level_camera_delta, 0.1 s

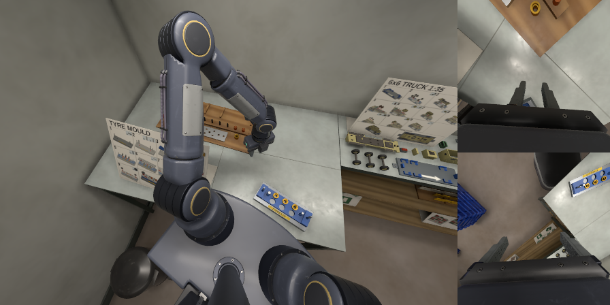R 558 418 -13, 0 100 0, -62 0 78, 110. L 116 675 368, 0 100 0, 92 0 40, 33. Base. Head 35 61. Camera 1575, 0 88 48, 100 0 0

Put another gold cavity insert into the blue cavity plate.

R500500500500500500500 L481500537500519500500 B500500500 E499499
